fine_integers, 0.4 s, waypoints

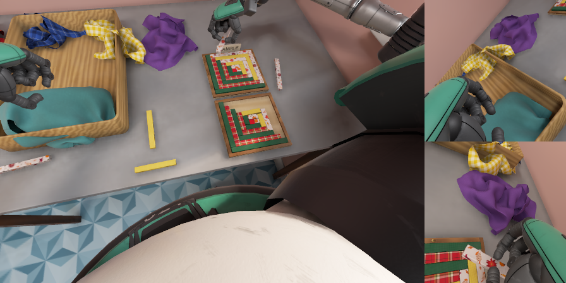R 561 -329 78, -3 -2 -100, 77 64 -3, 4, tips 17 33 107, 18 59 108, 7 45 63, -10 42 57, -22 41 51. L 468 153 173, 0 -1 -100, -83 56 -1, 9, tips 18 -29 107, 18 -64 108, 7 -43 74, -10 -41 66, -21 -39 60. Base. Head -27 61. Camera 108 -30 493, 32 -23 -92, -46 -89 6
56138,-32930,7810,-13285,-28281,476,405,1725,3263,10696,1816,5863,10832,659,4474,6302,-998,4188,5660,-2166,4103,5129,46752,15297,17337,14775,-27711,145,942,1769,-2949,10651,1789,-6433,10752,666,-4348,7371,-1018,-4055,6570,-2112,-3878,5983,0,0,0,-4781,10578

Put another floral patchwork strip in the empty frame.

48314,-32573,7821,-1952,-31135,462,57,1773,3918,10350,1948,5272,10479,661,4480,6297,-1005,4239,5612,-2123,4101,5119,46736,15288,17359,14780,-27718,138,953,1766,-2952,10650,1790,-6430,10746,666,-4351,7383,-1030,-4033,6476,-2083,-3869,5992,1,-6,-1,-4780,10568
